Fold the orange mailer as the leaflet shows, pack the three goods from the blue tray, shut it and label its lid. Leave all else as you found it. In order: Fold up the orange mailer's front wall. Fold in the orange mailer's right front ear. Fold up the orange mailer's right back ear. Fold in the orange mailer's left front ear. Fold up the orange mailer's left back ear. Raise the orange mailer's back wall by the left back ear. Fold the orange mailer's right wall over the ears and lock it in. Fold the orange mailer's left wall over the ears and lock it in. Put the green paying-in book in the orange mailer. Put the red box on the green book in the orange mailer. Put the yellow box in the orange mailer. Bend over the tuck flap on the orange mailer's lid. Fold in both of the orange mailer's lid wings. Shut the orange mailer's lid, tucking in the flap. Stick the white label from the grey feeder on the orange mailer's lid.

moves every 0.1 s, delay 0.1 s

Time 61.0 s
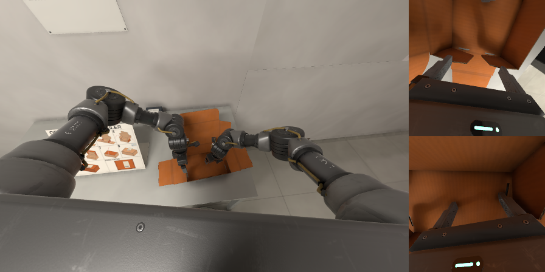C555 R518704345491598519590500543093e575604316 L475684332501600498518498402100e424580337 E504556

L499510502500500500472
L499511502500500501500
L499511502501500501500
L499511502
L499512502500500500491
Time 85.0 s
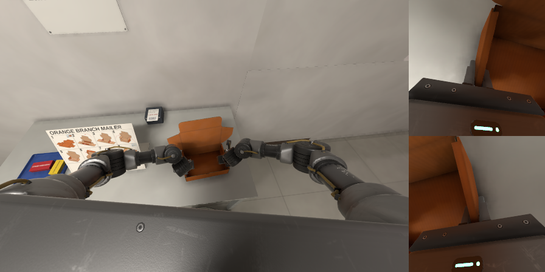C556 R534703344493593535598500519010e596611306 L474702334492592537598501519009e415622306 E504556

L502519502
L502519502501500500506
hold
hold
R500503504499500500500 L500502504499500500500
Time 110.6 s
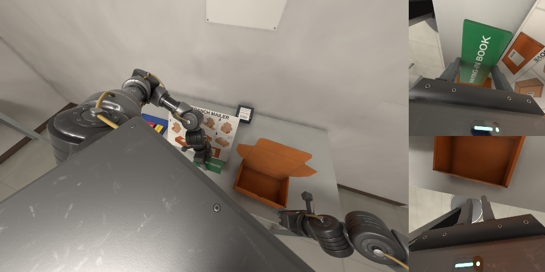C556 R581667269487592536599513503020e641588208 L511677326526596486536504593070e444586371 E542556

L568499479502503499500
L567499478
L567500478
L566500478
L565501479
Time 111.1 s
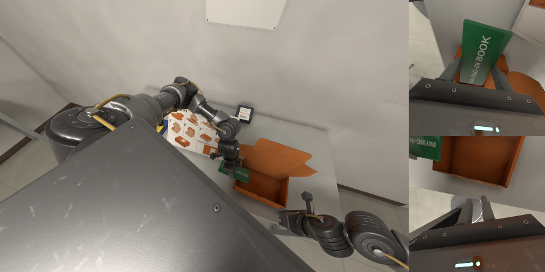C556 R581667269486592536599513503020e641588208 L546677315526596488541501591070e482591366 E542556

L568501479
L566503480
L554504483
L538505488
L519503495
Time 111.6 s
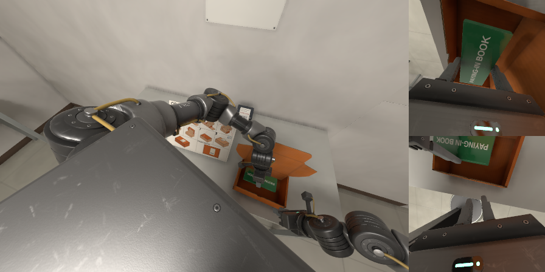C556 R581667269486592536599513503020e640588209 L576679305526596488541501591070e510593351 E542556

L506501499
hold
hold
hold
L500513500
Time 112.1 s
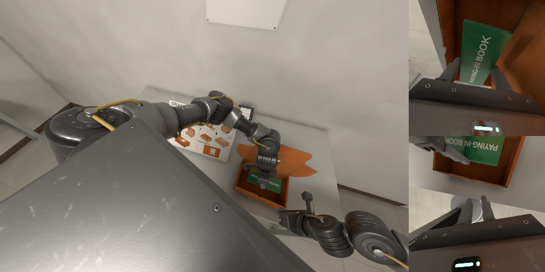C556 R581667269486592536599513503020e641588208 L580679304527596488541500591070e515593347 E542556

L499525500
L499532500
L499531501
L499532501
L500530500
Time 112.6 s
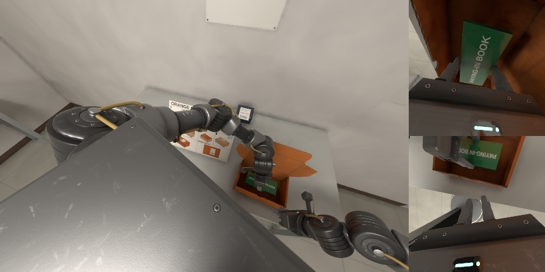C556 R581667269486592536599513503020e641588208 L580693304526596488541501591070e514599343 E542556

L500525499
L500517500500500500511
L499510500
hold
hold
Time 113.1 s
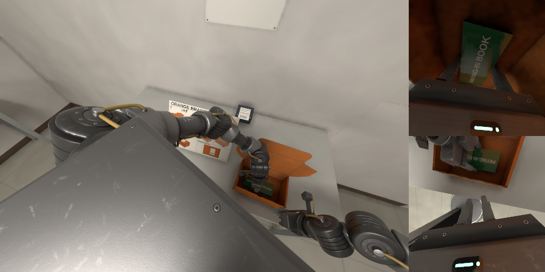C556 R581667269486592536599513503020e641588208 L580703304526596487541501591070e514605338 E542556

hold
hold
hold
hold
L500472500
L498446501
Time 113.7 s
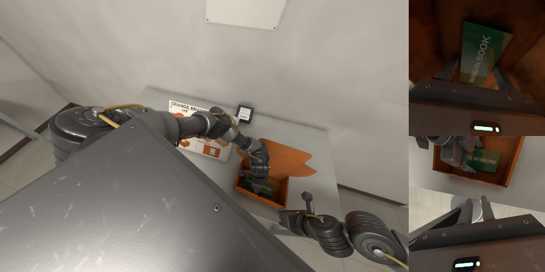C556 R581667269486592536599513503020e641588208 L580702304526596487541501591081e514605338 E542556

L486439505501499500500
L469451510501499502500
L452472516501499504500
L439488521501499505500
L432498523501499506500
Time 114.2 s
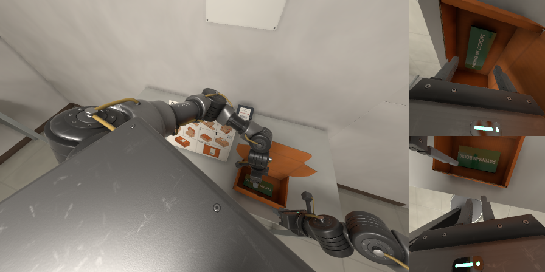C556 R581667269486592536599513503020e641588209 L569679308525596489540500592081e507593353 E542556

L430499524502499506500e454491528
L431499523502499506500
L432498524502499505500
L431498525501499506500
L432498525501499506496
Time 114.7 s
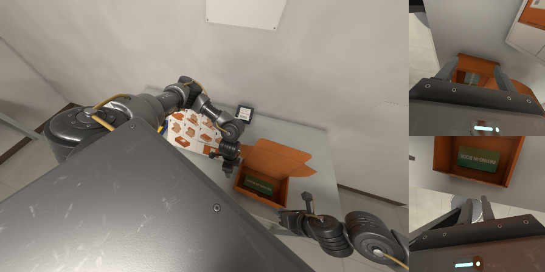C556 R581667269486592536599513503020e641588208 L535678320516598493538500593081e483590367 E542556

L433498526502499506500
L434498526502499505496
L435497527502499505496
L434497528502499505496e437480502
L434497530502499505497e438476498
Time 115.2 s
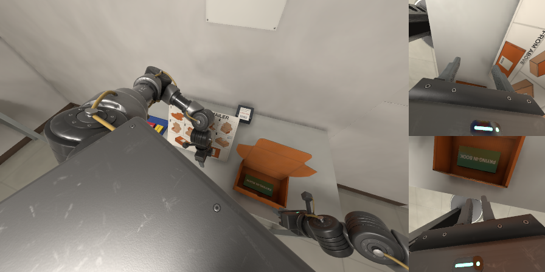C556 R581667269486592536599513503020e641588208 L501677333507600496536501593073e452584373 E542556

L435497531502499506500e438478493
L436498532501499506500e440478488
L437498532501499505500
L438498534502499505500
L438499536503499506500
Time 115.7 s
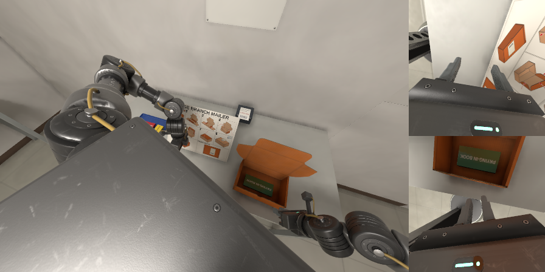C556 R581667269486592536599513503020e641588208 L468676349498600499534502594070e421572368 E542556

L439499538502499506500
L441500539502499505500
L443501541502498505500
L443502543502498506500
L445502545503499506500
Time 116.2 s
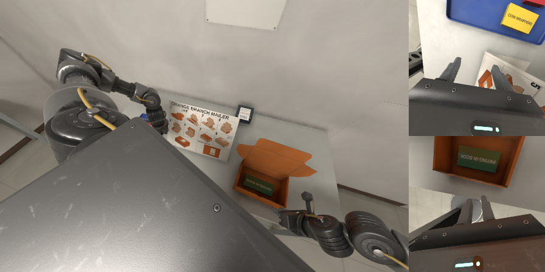C556 R581667269486592536599513503020e641588208 L438676369489599502532501595070e402563359 E542556

L447503546503499506500
L450505549502499506500
L453507552502499506500
L456509554503499506500e520512514
L460511554503499506500
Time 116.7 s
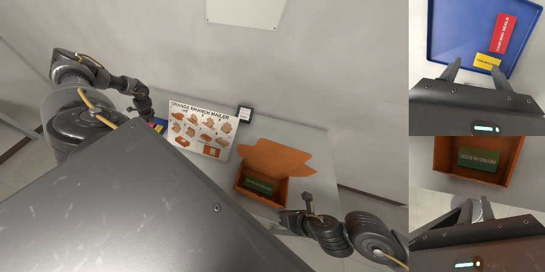C556 R581667269486592536599513503020e641588208 L411678394479598505530501595070e401563359 E542556

L472515544503499505500
L483518529502499504500
L493513514
hold
hold
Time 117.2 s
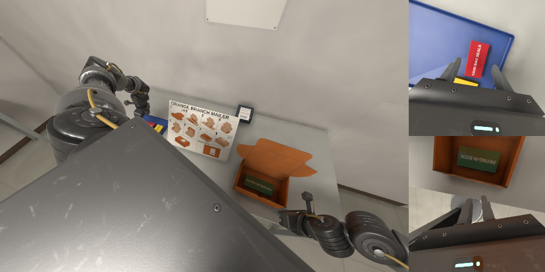C556 R581667269486592536599513503020e641587208 L397684413472596508528500596070e413573364 E542556

hold
hold
hold
hold
L501501501
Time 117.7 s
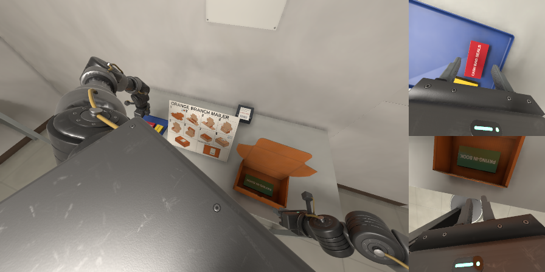C556 R581667269486592536599513503020e641588208 L397685413472596508528500596070e414573365 E542556

hold
hold
hold
L500513500
L500527501500501500500
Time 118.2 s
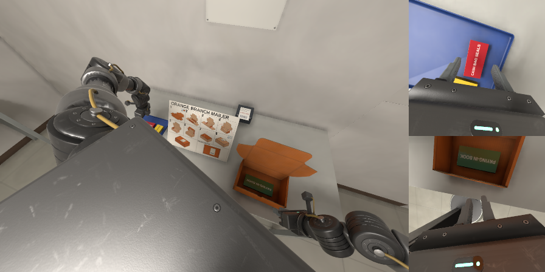C556 R581667269486592536599513503020e641588208 L398685413472596508528500596070e414573365 E542556

L501535501
L501533501
L501526500
L500519500
L499509500
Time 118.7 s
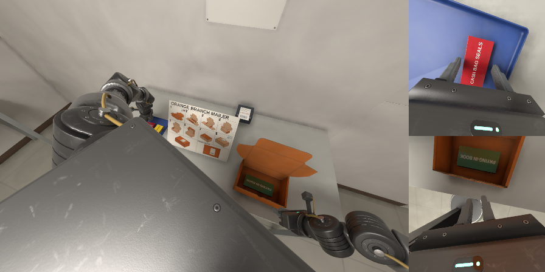C556 R581667269486592536599513503020e641588208 L398700413472596508529500596070e424588364 E542556

hold
L500500500
L500500500500500500496
hold
hold
L500500499500500500496
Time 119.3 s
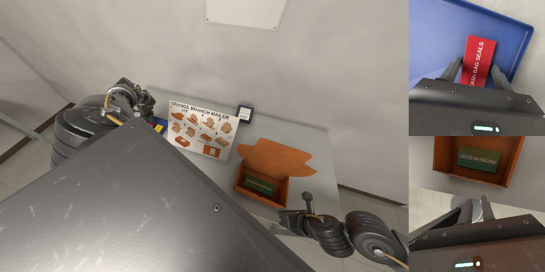C556 R581667269486592536599513503020e641588208 L398702413472596508529500596066e426591364 E542556

hold
L500500500500500500496
hold
L501500500500500500496
hold
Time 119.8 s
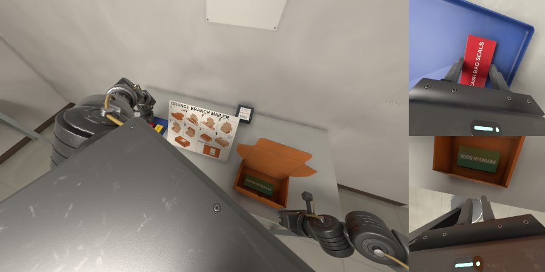C556 R581667269486592536599513503020e641588208 L398702413472596508529500596058e426591364 E542556

L500499500500500500496
hold
L500500500500500500496
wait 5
L499499500
hold
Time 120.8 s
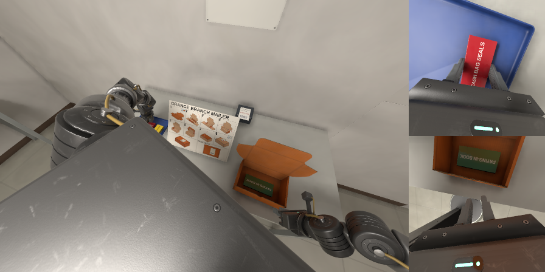C556 R581667269486592536599513503020e641588208 L398702413472596508529500596054e426591364 E542556

hold
hold
L500485499
L501471498
L504458490
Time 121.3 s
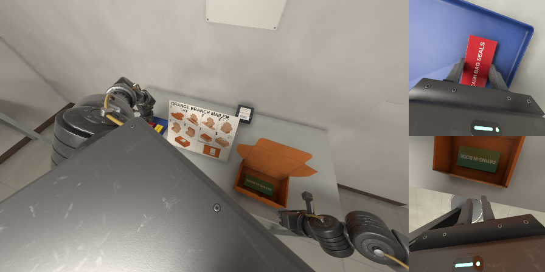C556 R581667269486592536599513503020e641588208 L398701413472596508529500596054e424589364 E542556

L511454480
L521461464
L531475451
L540486445
L544490446
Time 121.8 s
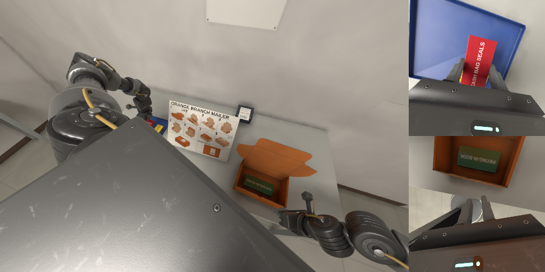C556 R581667269486592536599513503020e641588209 L406682400472596509529500596054e406567362 E542556

L548492448
L550493450
L552493452499499500500e521507513
L554494453499497500500
L556495455500489500500
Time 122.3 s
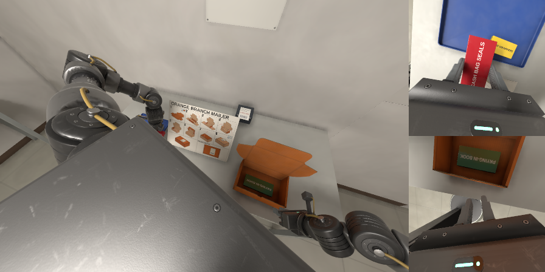C556 R581667269486592536599513503020e641588209 L430677374472596509529500596054e407566362 E542556

L556496456500479500500
L557497457499471500500e560514522
L558497459499467500500e567507521
L559497460500466501500e566506517
L560497461500465501500e563506511
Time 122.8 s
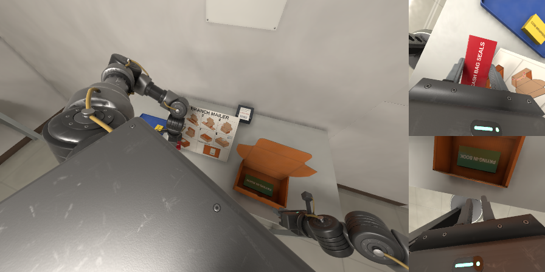C556 R581667269486592536599513503020e641588208 L458676352472596498492500600054e433574372 E542556

L560498463500465500500e558504506
L562498464500465500500e552506502
L562499465499465499500e546510497
L562499467499466499500
L563500469500465500500
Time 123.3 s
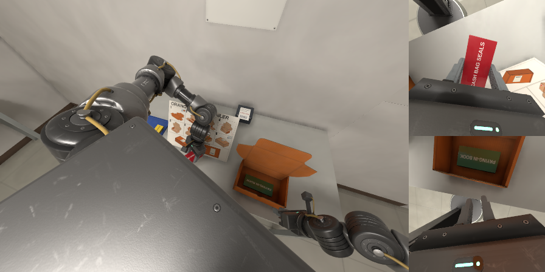C556 R581667269486592536599513503020e641588208 L489675333477596482437500578054e462577375 E542556

L562500471500466500500
L562500472500466500500
L562501474500465499500
L561501476500465499500
L559502479500466500500
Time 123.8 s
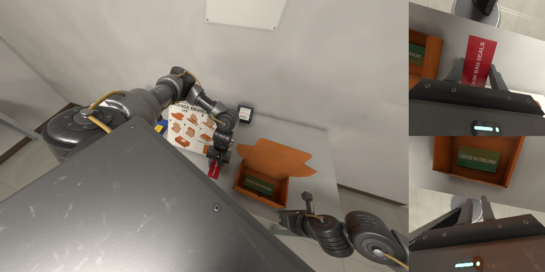C556 R581667269486592536599513503020e641588208 L521675318492596472404500527054e481585369 E542556

L558502481500466500500
L556502483501466500500
L554502485501465499500
L552503487500465499500
L549503490500466499500
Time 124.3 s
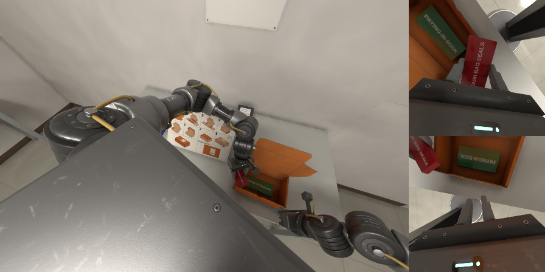C556 R581667269486592536599513503020e641588208 L550676308509596473406500467054e496592360 E542556

L547503493500466500500
L543504495501466500500
L540505497501466500500
L532506499501472499500
L523506500500479499500
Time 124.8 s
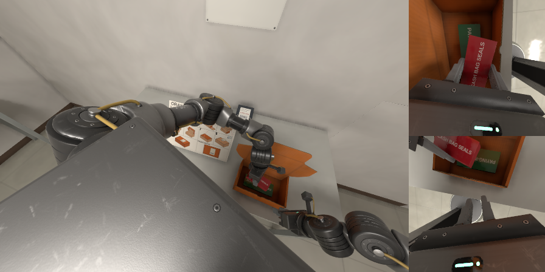C556 R581667269486592536599513503020e641588208 L574678304523596483441500419054e508598349 E542556

L512504500500487499500
hold
L500500501
hold
hold
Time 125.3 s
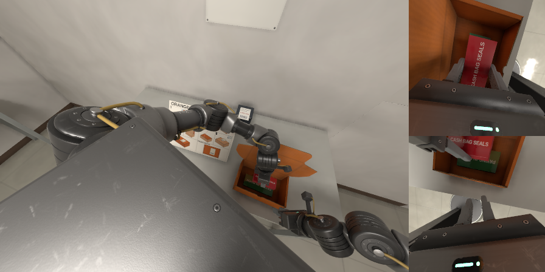C556 R581667269486592536599513503020e641588208 L581680304527596488459500409054e511601345 E542556

L499515501
L499530501
L498538500
L499537500
L499530500
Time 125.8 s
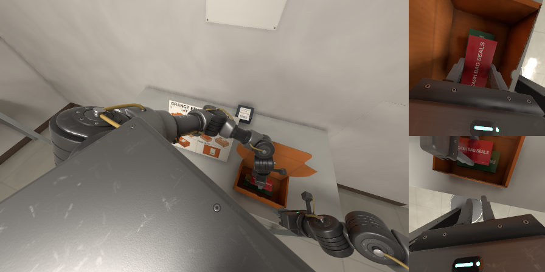C556 R581667269486592536599513503020e641588208 L580692304527596488459500409054e510605342 E542556

L500522500500500500513e501507492
L500511500e502502497
L500504500
hold
hold
hold
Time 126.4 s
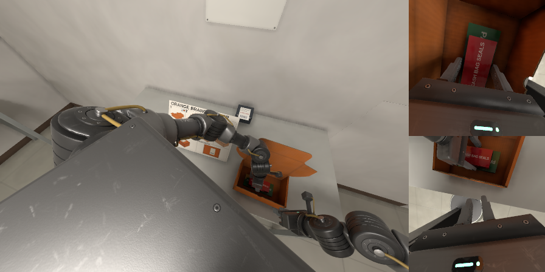C556 R581667269486592536599513503020e641588208 L580699304527596488459500409067e510609338 E542556

L499472499
L496447500500499500500
L480445507500496500500
L460463513500493500500e470488532
L443482520500489500500e454496533
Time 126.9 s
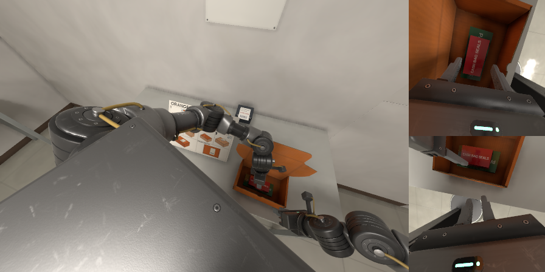C556 R581667269486592536599513503020e640588209 L575682306527596489462500407067e507604346 E542556

L435494523500488500500
L431500524500487501500
L433501524500487501500
L434500525500486500500
L434499526500486500496e428492517
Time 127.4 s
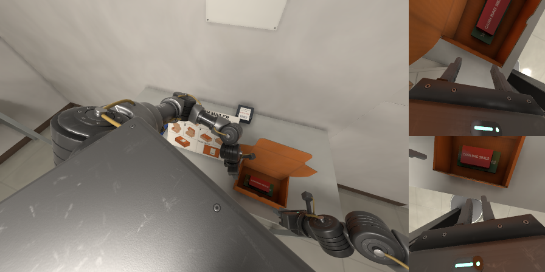C556 R581667269486592536599513503020e641588208 L543679317529596496483501401067e480604360 E542556

L434499528499486500500e426487512
L434499529499486500500e424483507
L435498530500486500496
L436497531500486500500
L437497532500485500500
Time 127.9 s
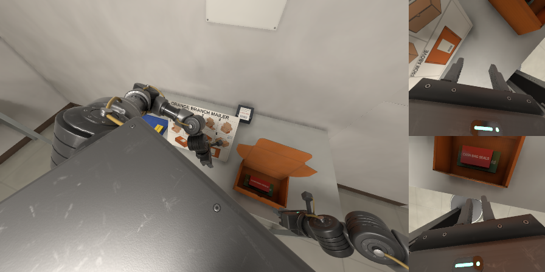C556 R581667269486592536599513503020e641588208 L509678332530595503509500400059e442597365 E542556

L438497532500485500500
L439497534500485500500
L439497536500484500500
L439497537500484500500
L440497537500484500500
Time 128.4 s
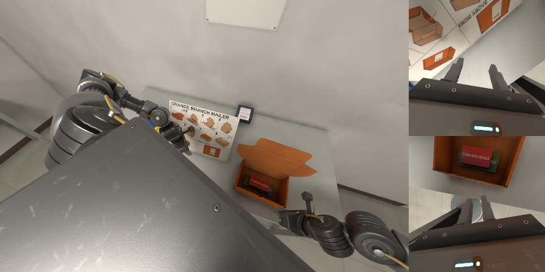C556 R581667269486592536599513503020e641588208 L478677350527596510536500407059e408579359 E542556

L441498539500483500500
L442498541500482500500
L443499543500481500500
L444500544500480500500
L445502546500479500500
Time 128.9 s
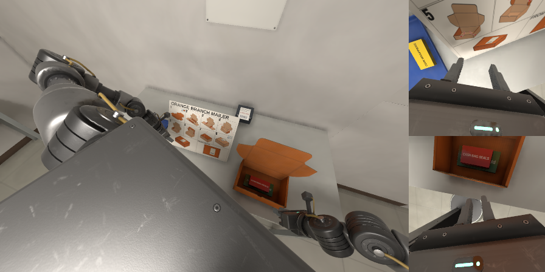C556 R581667269486592536599513503020e641588208 L448676371523596518563499422059e393561352 E542556

L447504548500478501500
L450508551501476501500
L454512551501476500500
L467517540500480500500
L479520527500486501500
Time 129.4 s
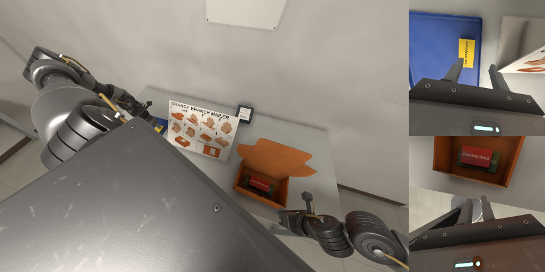C556 R581667269486592536599513503020e641588208 L422680396514596526588500453059e392559351 E542556

L492515512500493501500
hold
hold
hold
hold
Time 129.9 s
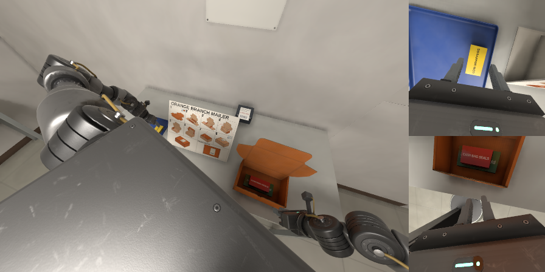C556 R581667269486592536599513503020e641588208 L419685401511596527592500461059e394565353 E542556

L497511491
L495524484500501500500
L495533485e508520502
L497534493e512526504
L500529498e512524503
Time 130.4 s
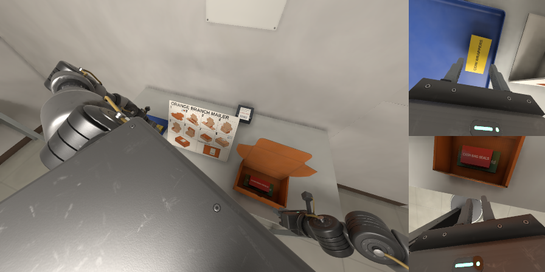C556 R581667269486592536599513503020e641588209 L417694396511596527592500461059e396570353 E542556

L500522499
L500511500
L500504499
hold
L500499500500500500496
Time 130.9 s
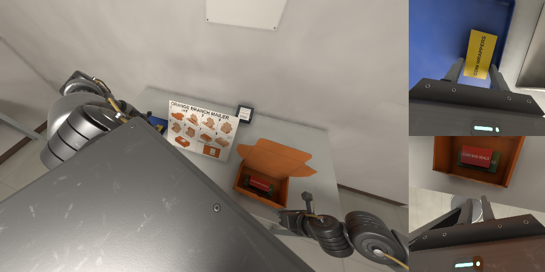C556 R581667269486592536599513503020e641588208 L417702396511596527592500461059e400578354 E542556

hold
hold
L500500500500500500496
hold
L500500499500500500496
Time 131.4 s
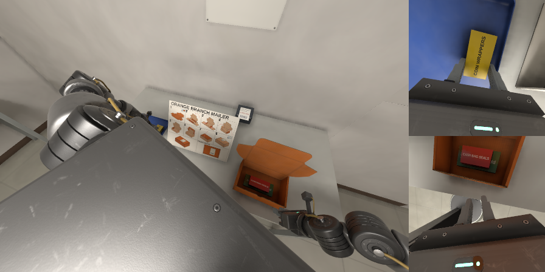C556 R581667269486592536599513503020e641588208 L417702396511596527592500461051e400578353 E542556

hold
hold
L500500500500500500496
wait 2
L500486500
L500471499500501500500
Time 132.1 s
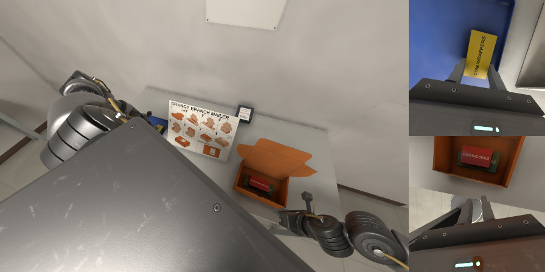C556 R581667269486592536599513503020e641588208 L417702396511596526592500461049e400578354 E542556

L500454492500503500500
L503448480500507500500
L508453463500513500500
L517466450500519499500
L529477444500521499500
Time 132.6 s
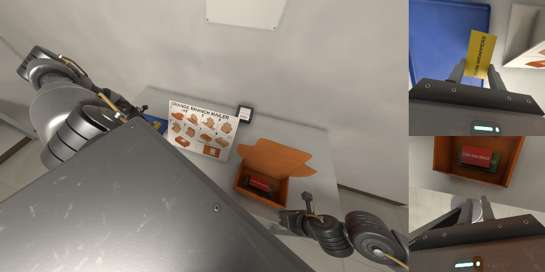C556 R581667269486592536599513503020e641588208 L419680386514596525586501449049e391558350 E542556

L539483446499521499500
L548488452499520500500
L552491457500519500500
L556495460500518500500
L558497463500516500500
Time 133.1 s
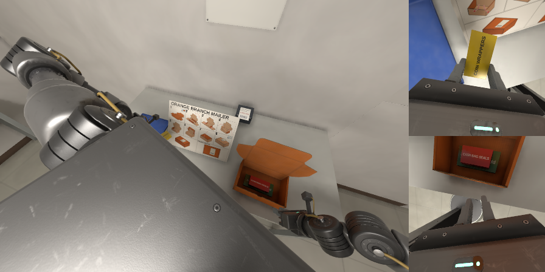C556 R581667269486592536599513503020e641588208 L441673361522596519563501422049e389553348 E542556

L560499467499516500500
L561500469499515500500
L563501471500515499500e533544518
L563502473500514499500
L563502475500514500500
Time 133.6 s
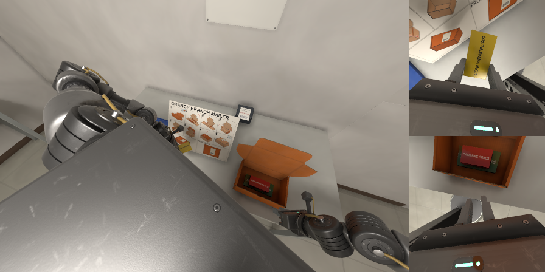C556 R581667269487592536599513503020e641588208 L472673344527596512539500408049e399571355 E542556

L563503475500514501500
L563503476500513500500
L564504477500513500500
L564504477500513500500
L563504478500513501500e580521507
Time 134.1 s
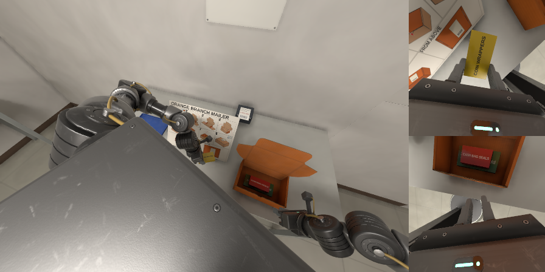C556 R581667269487592536599513503020e641588208 L504674331529596505516500401049e430593364 E542556

L563504478500513501500e578515502
L564504478500514500500e573512496
L563504478500514500500e567510491
L563504478500514500500e564507487
L563503479500514500500e561504484
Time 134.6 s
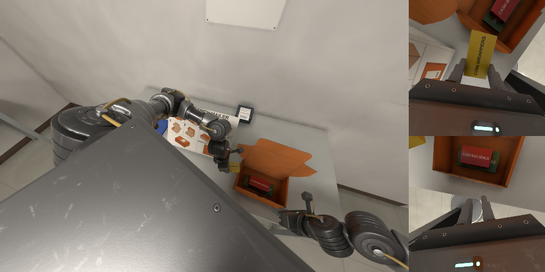C556 R581667269486592536599513503020e641588208 L537677320528596498492500400049e468601364 E542556

L564503479500515499500e559502481
L563502479500515499500
L561501479500515499500
L550502482500513500500
L537503486500510500500
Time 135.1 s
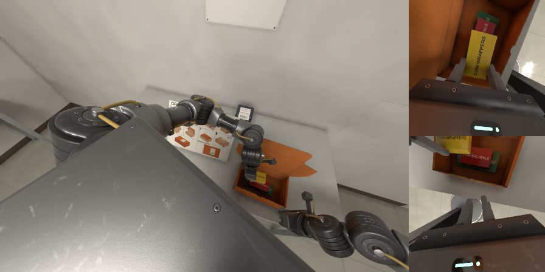C556 R581667269486592536599513503020e641588208 L569678309527596490466500406049e499602353 E542556

L519503492500506499500
hold
hold
hold
hold
